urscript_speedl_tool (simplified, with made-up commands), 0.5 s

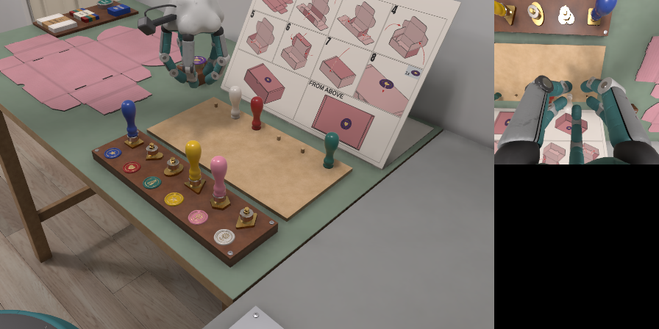R -88 401 796, 0 100 1, 12 -1 99, 35, tips 0 -25 146, 23 -8 147, 15 20 146, -15 21 147, -24 -7 147. Camera 527, 1 61 79, 100 -1 0

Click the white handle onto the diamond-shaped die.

speedl(in_tool([-0.115, 0.089, 0.026, 0.01, 0.00, 0.06]), a=5)
rq_move(199)
set_thumb([0.000, 0.000, 0.000])
set_index([0.000, 0.000, 0.000])
set_middle([0.000, 0.000, 0.000])
set_ring([0.000, 0.000, 0.000])
set_little([0.000, 0.000, 0.000])
